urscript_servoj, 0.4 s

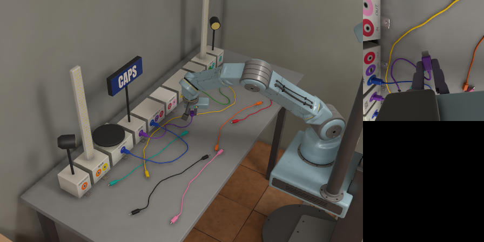R joints -46 48 -43 93 10 54 44, 609 141 78, 12 -21 -97, -87 -50 0, 15. Torso joints 465. Base. Camera -167 1444 1286, 41 -65 -64, -84 -54 1
servoj([-0.7992, 0.8440, -0.7572, 1.6152, 0.1669, 0.9494, 0.7684])
rq_move(200)
set_torso([0.465])
set_base([0.000, 0.000, 0.0000])

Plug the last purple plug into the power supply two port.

servoj([-0.7551, 0.8226, -0.6719, 1.5910, 0.1618, 0.8613, 0.5386])
rq_move(255)
set_base([0.000, 0.000, -0.0005])
